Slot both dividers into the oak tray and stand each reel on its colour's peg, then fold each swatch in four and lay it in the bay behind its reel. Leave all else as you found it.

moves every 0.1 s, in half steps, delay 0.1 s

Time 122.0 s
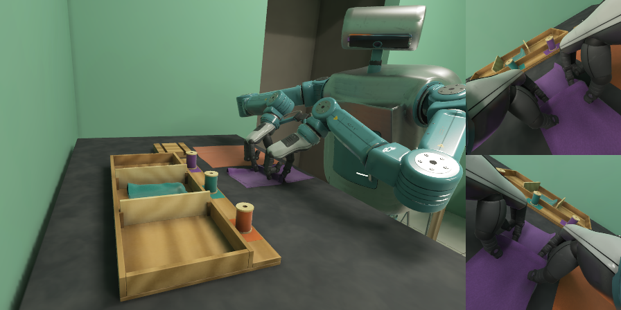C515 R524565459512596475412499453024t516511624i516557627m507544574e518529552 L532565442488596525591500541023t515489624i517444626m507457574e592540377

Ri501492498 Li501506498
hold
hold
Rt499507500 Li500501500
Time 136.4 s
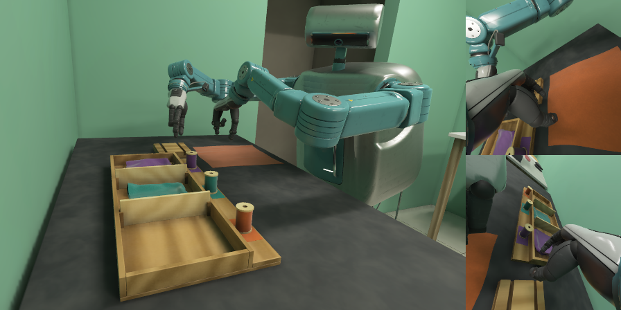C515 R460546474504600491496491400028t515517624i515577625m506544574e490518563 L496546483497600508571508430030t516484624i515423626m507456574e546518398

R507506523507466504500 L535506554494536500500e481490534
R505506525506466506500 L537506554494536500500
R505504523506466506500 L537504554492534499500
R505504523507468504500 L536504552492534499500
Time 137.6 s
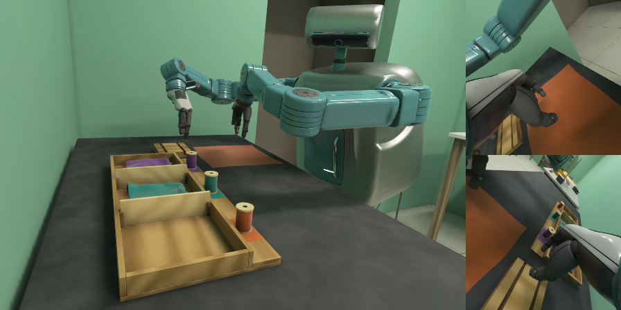C515 R463548483500600500537500407028t515517624i515577625m506544574e490518560 L510548502500600500536500407030t516484624i515423626m507456574e540516412

B459501498
B458500498
B466500499
B482500500
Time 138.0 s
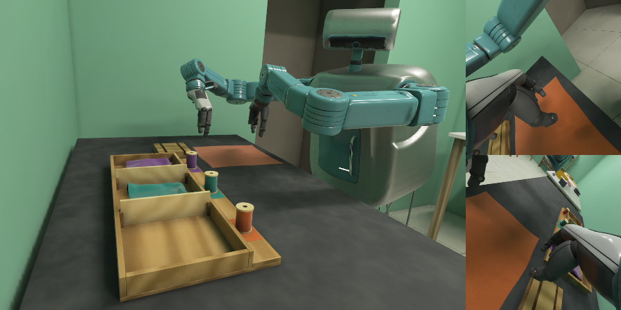C515 R479547491499600500536500407028t515517624i515577625m506544574e505518567 L527547509499600500536500407030t516484624i515423626m507456574e554516419

hold
hold
hold
hold
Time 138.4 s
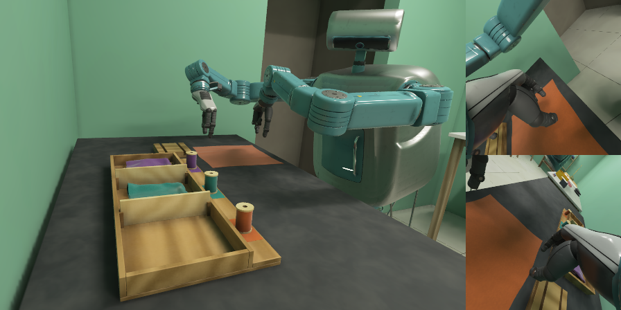C515 R481548492500600500536500407028t515517624i515577625m506544574e509518569 L528548510500600500536500407030t516484624i515423626m507456574e558516421

hold
hold
R500522500 L500522500
R502544501 L502544501
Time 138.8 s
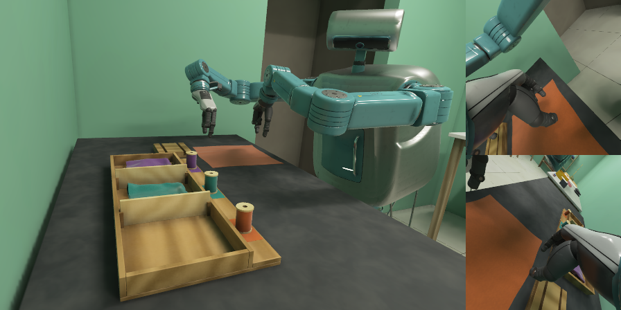C515 R481548492499600500536500407028t515517624i515577625m506544574e509518569 L528548510500600500536500407030t516484624i515423626m507456574e558516421

R499560502 L502558501
R499560502 L500560500
R502552501 L500552500
R502542501 L500542500
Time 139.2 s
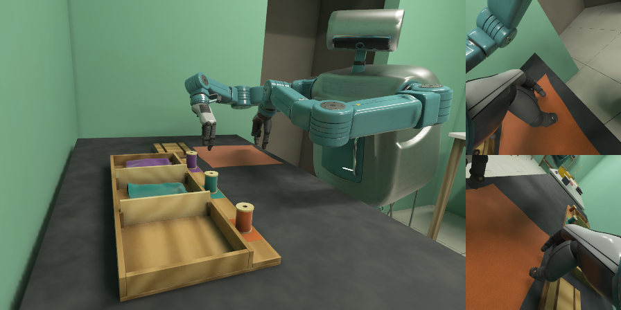C515 R481560492500600500536500407028t515517624i515577625m506544574e510524570 L529560510500600500536500407030t516484624i515423626m507456574e559523420

R502530501 L500532500
R500522500 L500524500
R500512500
hold
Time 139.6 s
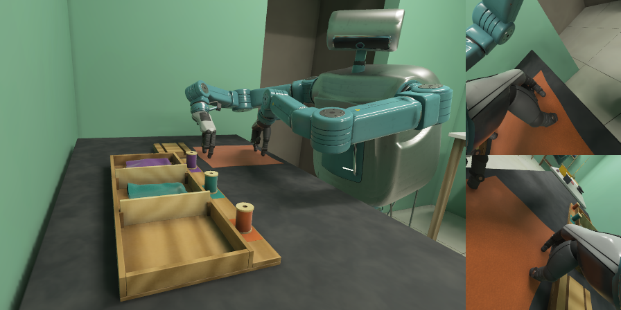C515 R482565492499600500536500407028t515517624i515577625m506544574e511527570 L529565511499600500536501407029t516484624i515424625m507456574e560527420

Li500499500
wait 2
Ri500501501 Lt499500500i500498500
Rt500504500i500498500 Lt499497500i500502500
Rt500506500i500496500 Lt500495500i500504500
Ri500495500
L499506497t500495500i500505500
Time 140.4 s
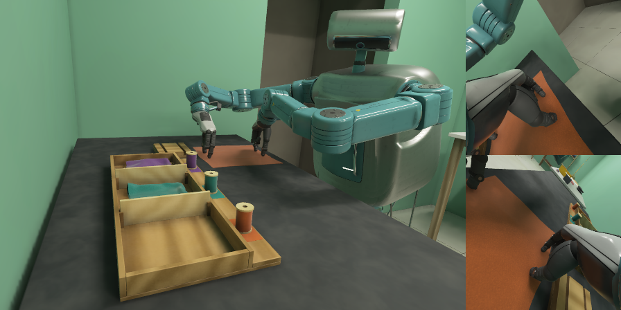C515 R482565492499600499536500407026t515518624i515575625m506544574e511527570 L529565511499600500536501407027t515482624i515424625m507456574e560527420

Rt500505500i500495500 L499506497t500496500
Rt500505500i500494500 Lt500496500i501505500
Lt500496500i501505500
Rt500505500i500494500 Lt500496500i501505500
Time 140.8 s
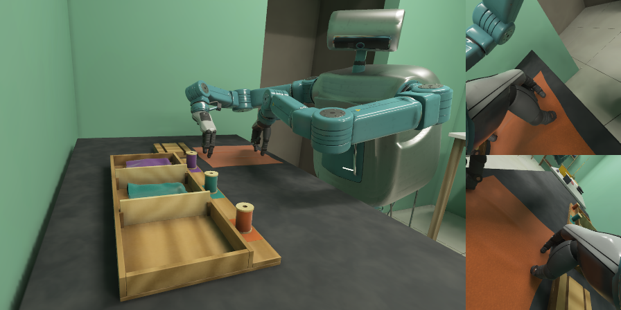C515 R482565492499600499536500407021t515522625i515572626m506544574e511527570 L529565511499600500536501407023t515479624i515426625m507456574e560527420

Rt500505500i500493500 Lt500496500i500506500
Rt500505500i500493500 Lt500496500
Rt500506499i501491499 Lt500496500i500506500
Rt500505500i501490499 Lt500496500i501507500
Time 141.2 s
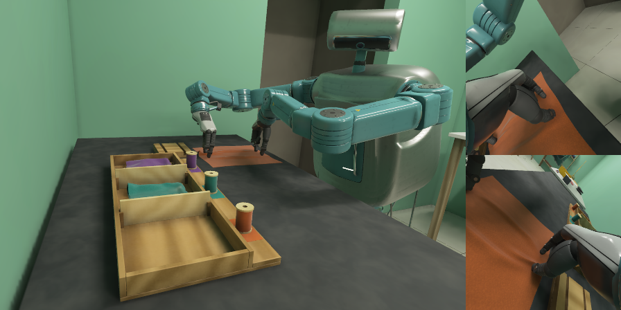C515 R482565492499600499536499407014t515527625i514569626m506544574e511527570 L529565511499600501536501407018t515475624i515428626m507456574e560527420

Rt500504500i501490499 Lt500496500i501508499
Rt500503500i501492499 Lt500496500i501506499
Rt499505500i501492499 Lt499496500i500503499
Ri501493500 Lt500496500
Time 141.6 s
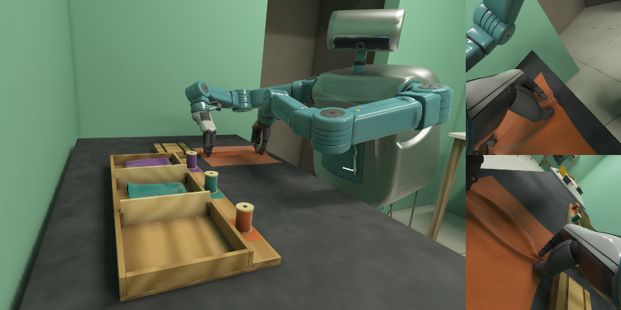C515 R482565492499600499536499407005t516532625i515561626m506544574e511527570 L529565510499600500536501407011t515470624i515433625m507456574e560527420

Rt500505500i501494500 Lt500496500
Rt500505500i501493500 Lt500495500
Rt500505500i501492499 Lt500495500
Rt500505500i501492498 Lt499494499
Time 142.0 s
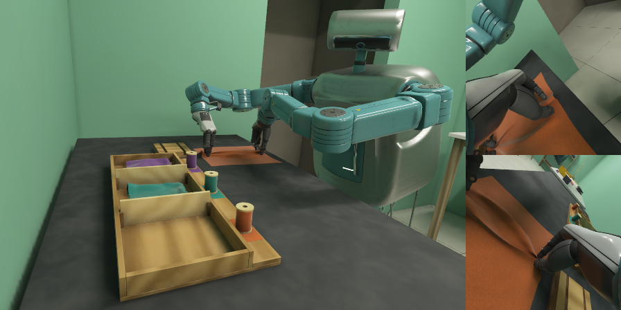C515 R482565492499600499536499407000t515537625i516555627m506544574e511527570 L529565510500600500536500407009t516468625i515433625m507456574e560527420

Rt500506500i501494498 Lt500495498i501503499
Rt500505498 Lt500491497i501507499m500500498
Rt501509497i502490497m500500498 Lt501489497i501510498m500500497
Rt501512495i502486495m500500497 Lm500500497
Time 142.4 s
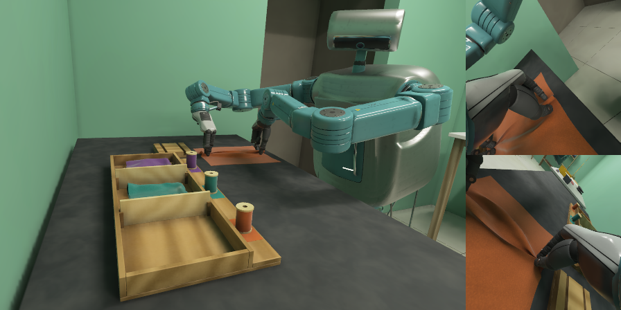C515 R482565492499600499536500407000t515539625i516553626m506544574e511527570 L529565510499600500536500407001t515462623i516436625m507456573e560527420

Rt501513496i502486495m500500497 Lm500500497
Rm500500497 Lt500497499i501504499m500500497
Rm500500497 Lt500497499i501504499m500500497
R497504501m500500497 L501500498m500500497
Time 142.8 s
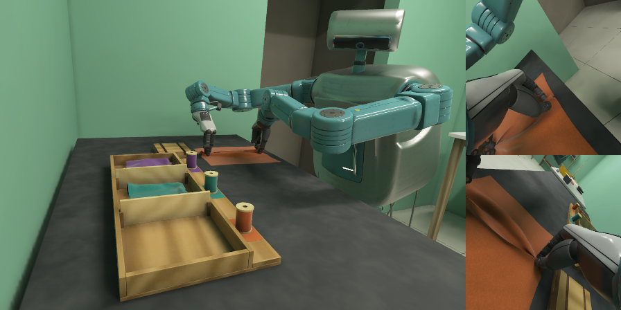C515 R482565492499600499536500407000t515539625i516552626m506544570e511527570 L529566511499600500536500407000t516457622i516441623m507456569e560527420

R497498501m500500497 L501494498m500500497
R500490500m500500497 L500486500i500504499m500500497
R500480500m500500497 L499478502t500496499m500500497
R500468500m500500497 L500468500m500499498
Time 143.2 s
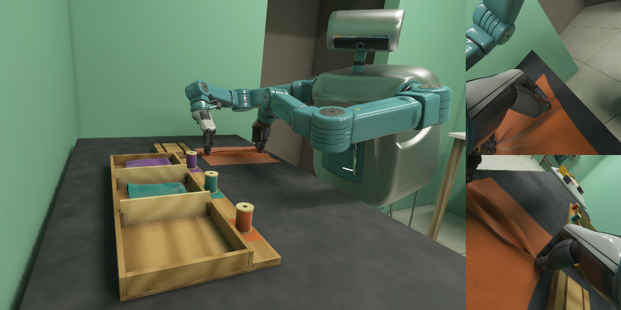C515 R482564492499600500536500407000t515539625i516552626m507544566e511527570 L529564510500600500536500407000t516457622i516442624m507456565e560526420

R500462500 L500462500i501504499m500499498
R500474500m500501498e497482501 L500474500i501505499
hold
Lt500495498
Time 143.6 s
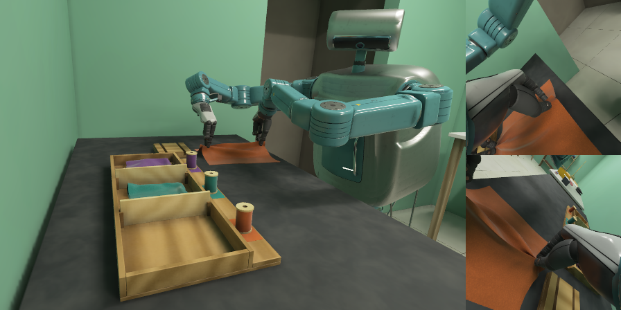C515 R482558492499600500536500407000t515540625i516552626m507545563e510523570 L529558510500600500536500407000t516457623i516442624m507455563e559523420

R500500500
Li501505498
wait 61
R499472504 L498472506
R498444508 L497444510e490460511
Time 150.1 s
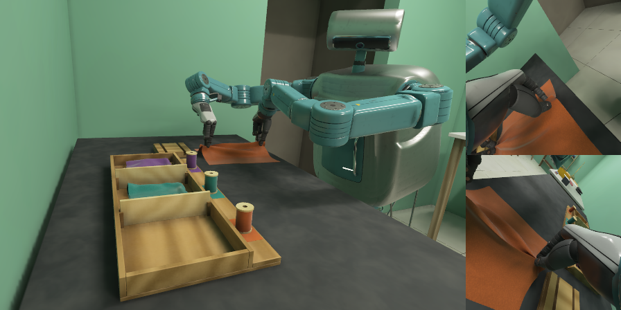C515 R482558492499600500536500407000t515540625i516552626m507545563e510523570 L529558510500600500536500407000t516457623i517442624m507455563e559523420

R496424511 L496426511e489442513
R496422513 L496422511e492426512
R496426511 L496424511e497414510
R497438510 L496436511e502422507
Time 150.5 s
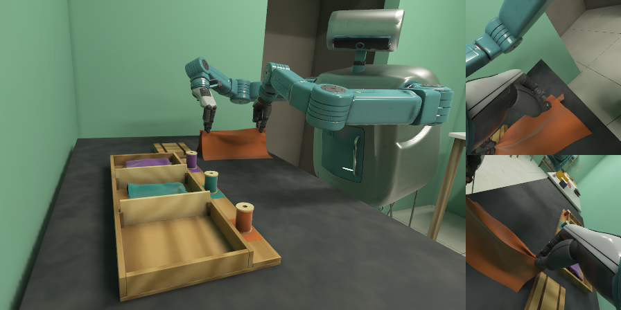C515 R481543494499600500536500407000t515540625i516552626m507545563e509516570 L528544512500600500536500407000t516457623i517442624m507455563e557511423

R498462506 L498464506e503454505
L499488502e502484501
L498498499
hold
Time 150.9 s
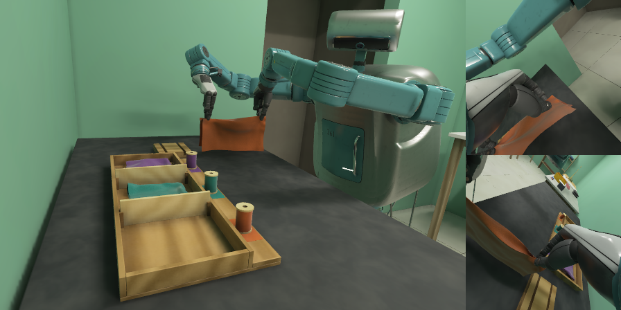C515 R480534496499600500536500407000t515540625i516552626m507545563e509512569 L528535514500600499536500407000t516457623i517442624m507455563e557500424

hold
hold
hold
R498500499
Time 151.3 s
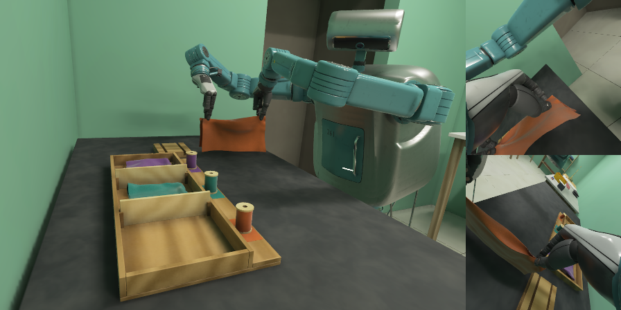C515 R480535496499600500536500407000t515540625i516552626m507545563e509512569 L527535514500600500536500407000t516457623i517442624m507455563e557500424

hold
hold
hold
hold
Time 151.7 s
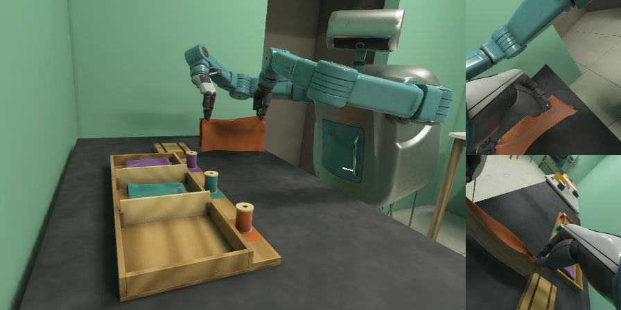C515 R480535496500600500536500407000t515540625i516552626m507545563e509512569 L527535514500600500536500407000t516457623i517442624m507455563e557500424

hold
hold
hold
hold
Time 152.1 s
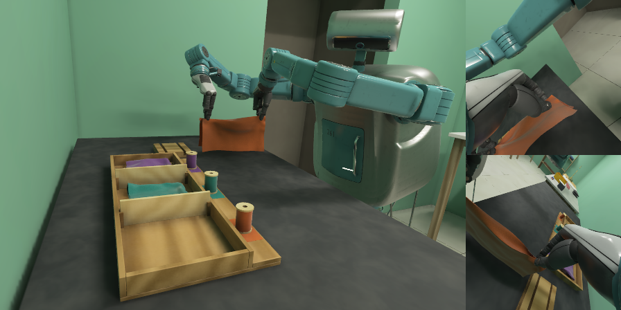C515 R480535496499600500536500407000t515540625i516552626m507545563e509512569 L527535514500600500536500407000t516457623i517442624m507455563e557500424

hold
hold
hold
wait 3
R506514481 L508514482
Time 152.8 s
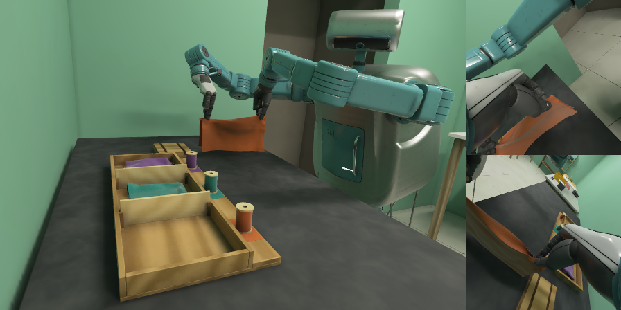C515 R480535496499600500536500407000t515540625i516552626m507545563e509512569 L527535514500600500536500407000t516457623i517442624m507455563e557500424

R515528461 L515528461
R519538447 L519538447
R520544446 L522542446
R522548446 L522548446
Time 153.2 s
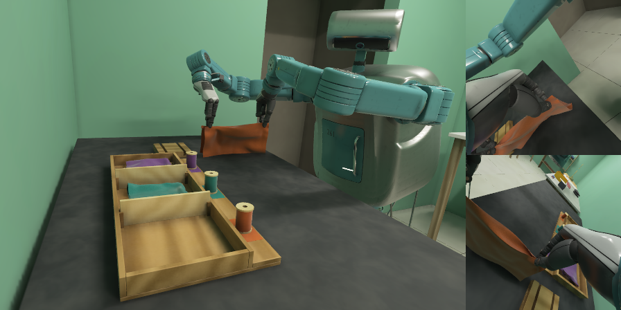C515 R483541487500600500536500407000t515540625i516552626m507545563e508515565 L531541505499600500536500407000t516457623i517442624m507455563e559504416

R522550446 L520550446
R520550446e499518470 L520550446e530526447
R520550446e502516469 L522550446e532524447
R521550448 L522550446
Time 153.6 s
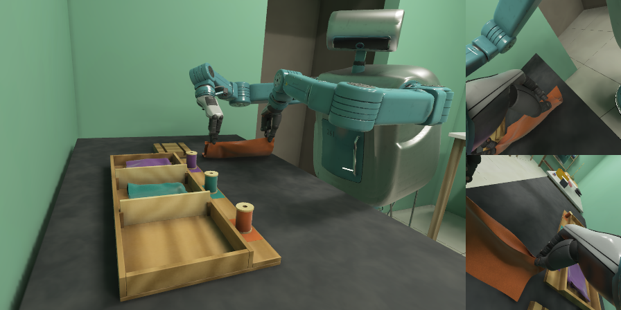C515 R488552476500600500536500407000t515540625i516552626m507545563e508520559 L535552494499600500536500407000t516457623i517442624m507455563e565510404

R521550448 L519550447
R519548449 L519550449
R518544453 L517544455
R511528472t501508497i502492497m500499502 L511526472t500499499i500503499m500500502
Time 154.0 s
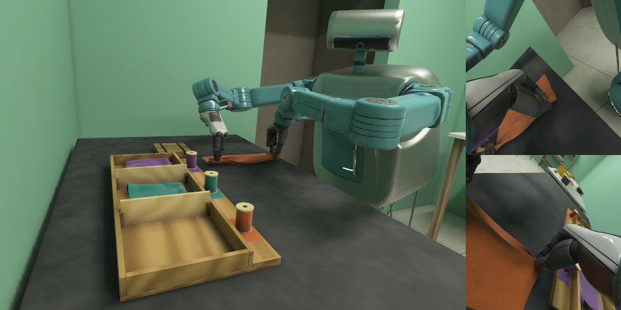C515 R492562464500600500536500407000t515540625i516552626m507545563e509524551 L539562483499600500536500407000t516457623i517442624m507455563e573517394

Rt500499498i500502499m500499506 Lt499506501i499500501m499501507
Rt500493499i499510500m500497509 Lt499510502i499497502
Rt500492500m500499508 Lt499510502m500501509
Ri499508500m500500502 Lt500506501
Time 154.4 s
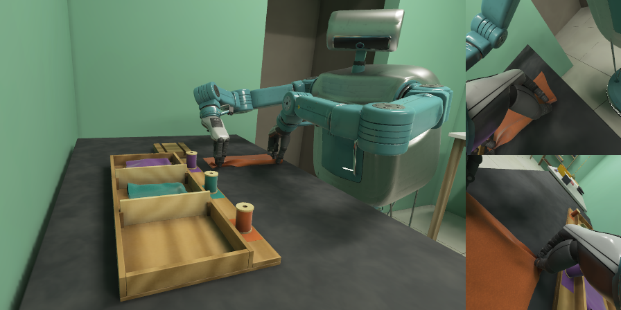C515 R493564462500600500536500407000t515536624i516557625m507542570e509526548 L540565480500600500536500407000t515464624i516440625m506456569e576519391

Ri499502500m500501502 Li500499500m500501503
R500500500t500499500 Lm500499501
R501498496t500498500i500502500m500500502 L501498496t500502500i500498500
R508488482t500492500i500508500 L506490481t500507500i499493500
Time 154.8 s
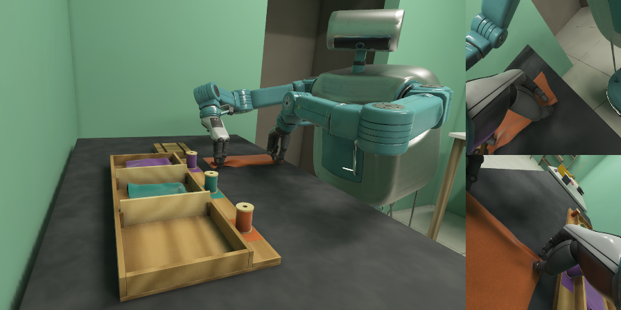C515 R493564462500600500536500407005t515532624i515562626m507543573e509526548 L540565480500600500536500407005t515467624i516439626m507457574e576519391

R512476470t500487500i500513500 L511476468500498500500t500513500i499488500
R512458483501506498500t500483500i500517500 L506460477503494499500t500516500i500484500
R507448504499512497500t500485500i500514500 L492450493503488499500t500516500i500484500
R506464521497522497500 L485464501503480497500e498472499
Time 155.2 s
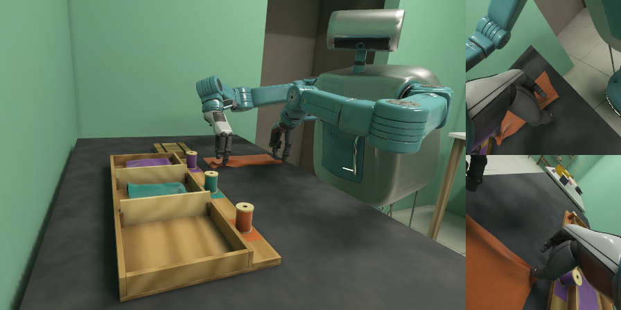C515 R495558458500600500533500406028t515517624i515577626m507543574e509524545 L541558475500600501539501408026t515482624i515424626m507456574e579517387

R509484524497530495500 L484484499505470497500
R511496525496536492500e497498554 L482496496505466497500
R510500527496536492500 L480498498507466498500
R510500528496536492500 L478498497507466498500
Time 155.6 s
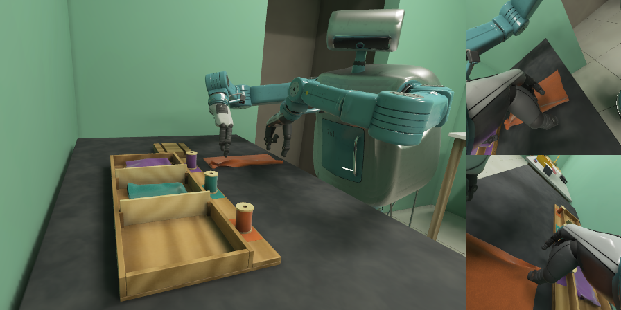C515 R497554463504600497511497401037t515510624i515583626m507543574e508522554 L538555475501600504558503418038t515489624i515417626m507456574e579513387

R510500528498536493500 L478498495507464498500
R512500527498536493500 L480500496505464497500
R512500529496536492500 L480500498505466497500
R512500529496536492500 L480500498507466498500
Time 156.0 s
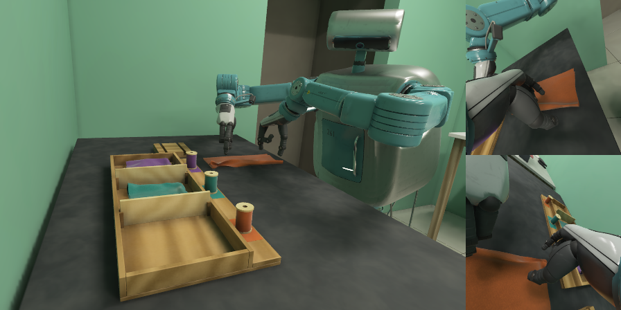C515 R500554469507600493484495402038t515510624i515583626m507543574e509522565 L533554475502600509577505437038t515489624i515417626m507456574e579514387

R510500528498538493500 L478500495507466498500
R510500527498538493500 L480500496505466497500
R512500527498536493500 L480500496505464497500
R512500529497536495500 L480500496505464497500
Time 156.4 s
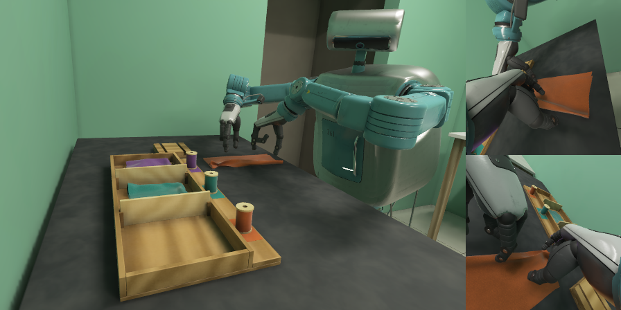C515 R502554475510599489457494410038t515510624i515583626m507543574e511523573 L528554474501599515591505459038t515489624i515417626m507456574e578515389

R512500529497536495500 L480500496505466497500e488498511
R512500527496536492500e508496528 L480500496507466498500
R512500527496536492500 L480500498507466498500
R512500529498536493500 L478500497505466497500
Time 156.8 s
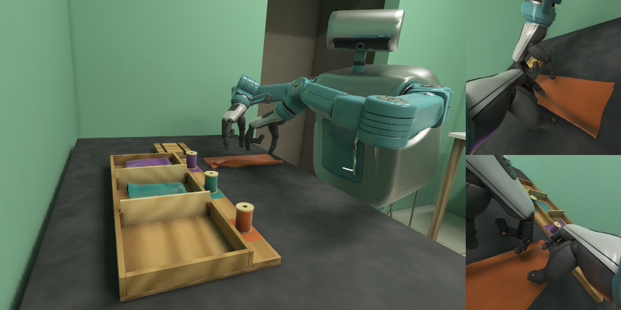C515 R505554481511598483434494425038t515510624i515583626m507543574e513523579 L524554473498598519599505484038t515489624i515417626m507456574e576516391

R512500529498536493500 L478500495505464497500
R512500527498536493500 L480500496505464497500
R512500527498536493500 L482502496505466497500
R511502525498536493500 L484504497505466497500
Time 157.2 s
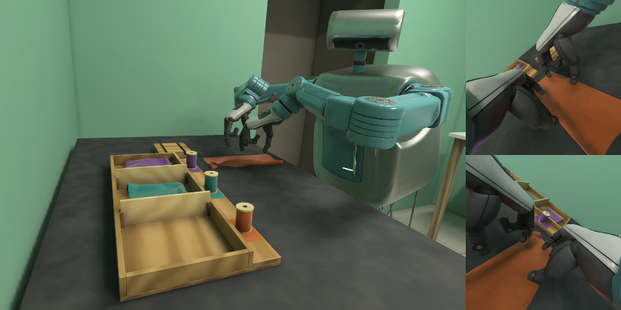C515 R507554487510597478416497446038t515510624i515583626m507543574e514523583 L519554473495597523599503511038t515489624i515417626m507456574e572517395

R510508522497534495500 L485508499507468498500
R508526515499522496500 L488524498504480499500e492510512
R503540509501508498500 L492538499501492498500
R501530504500502500500 L494530498
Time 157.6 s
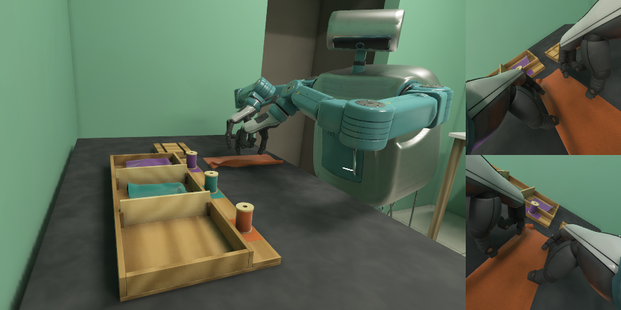C515 R509558491509596475407500464038t515510624i515583626m507543574e515525583 L516558472492596525596500529038t515489624i515417626m507456574e570519398

R501512503 L498512499
hold
hold
hold
R499514496500496500500 L503512497500496500500
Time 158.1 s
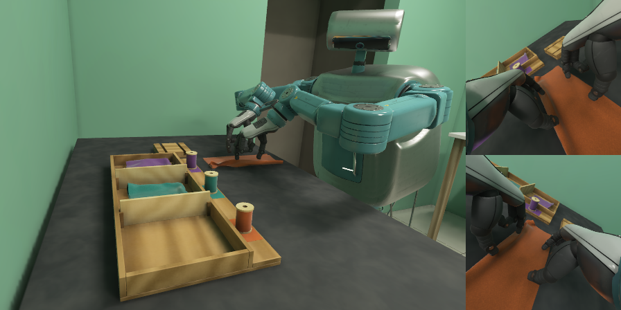C515 R509560492509596475407499464038t515510624i515583626m507543574e516527584 L516560472492597525596500529038t515489624i515417626m507456574e570521399

R498524493500492500500 L504524495500492500500
R499528496 L503528497
R498522499e503502503 L503524499
R500514500 L500514500
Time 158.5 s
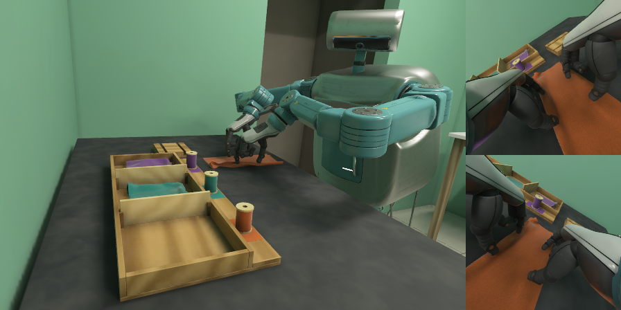C515 R509565491510596475408500461038t515510624i515583626m507543574e516529585 L516564472492597525595500533038t515489624i515417626m507456574e570523399

L500508500
hold
hold
Rt500506500i500495500 Lt500494500i500504500
hold
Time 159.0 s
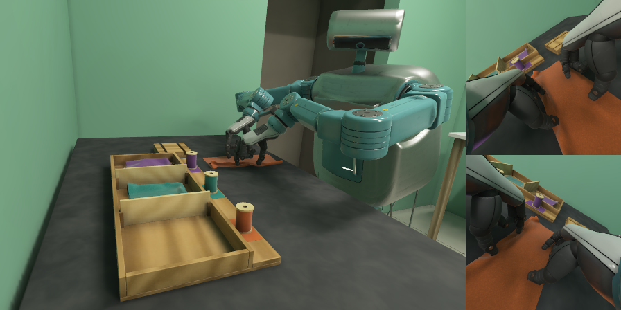C515 R509565491510596475408500461038t516510624i515583626m507543574e516529585 L517565472491597525595500532038t515490624i515417626m507456574e570524399

Li500504500
Ri500495500 Li500505500
Ri500495500
Rt500501500i500495500 Lt499500500i500505500
Ri500495500 Li500505500
Ri500494500 Li500505500
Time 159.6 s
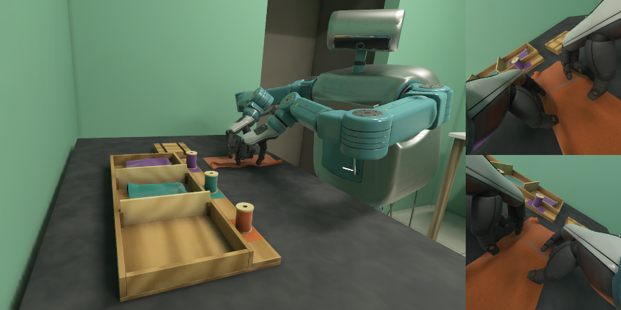C515 R509565491510596475408499461034t516510624i516576626m507543574e516529585 L516565472491597525595500533035t515488624i515422626m507456574e570524399

Ri500494500 Li500506500
Ri500494499 Lt500499500i500506499
Ri500493499 Li500507499
Li500506500
Ri500496500 Li500504500
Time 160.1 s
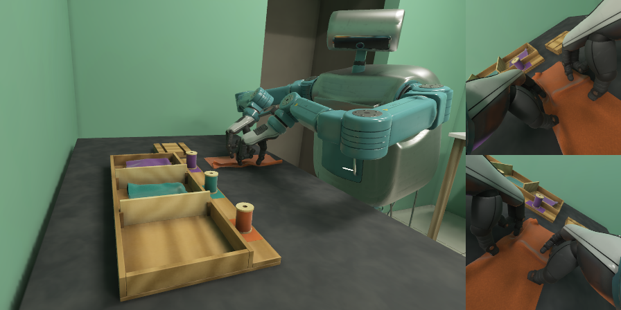C515 R509565491510596475408499461031t516511624i516570625m507543574e516529585 L517565472491597525595500533031t516488624i515428625m507456574e570524399

Rt499501500i499497500 Li500505500
Ri499496500 Li500506500
Ri500496500
Ri500495500 Li500506500
Ri501495500 Li500507499
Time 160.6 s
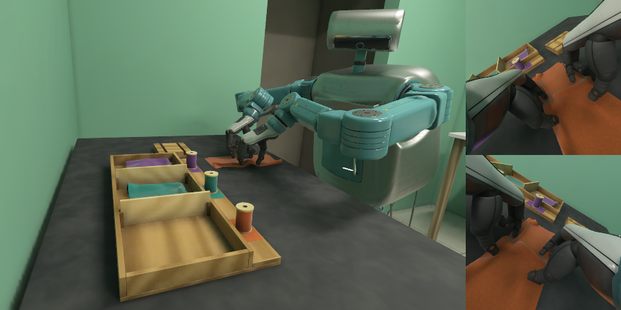C515 R509565491510596475408499461029t515510624i515566626m507543574e516529585 L516565472491596525595501533030t516489624i515432626m507456574e570524399

Ri501494500 Li500508499
Ri501494500 Li501508499
Ri501493499 Li501506500
Rt500504500i500496499 Li500505500
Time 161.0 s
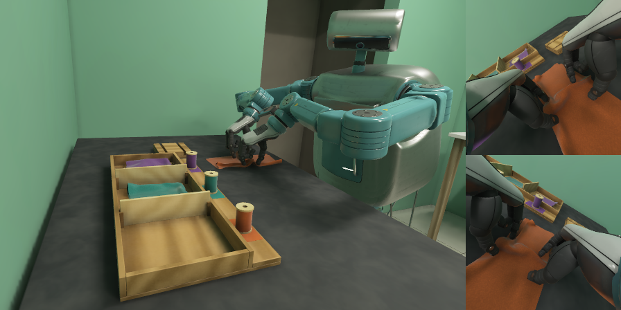C515 R509565491509596475408499461027t515510624i516562626m507543574e516529585 L516565472491597525595500533025t516488624i516440625m507456574e570524399

Rt500509500i501493498m500500499 Li500505500
Rt500512499i501492497m500500497 Li501506500
Rt500514499i501491497 Li501507499
Ri501493498m500500497 Li501508499
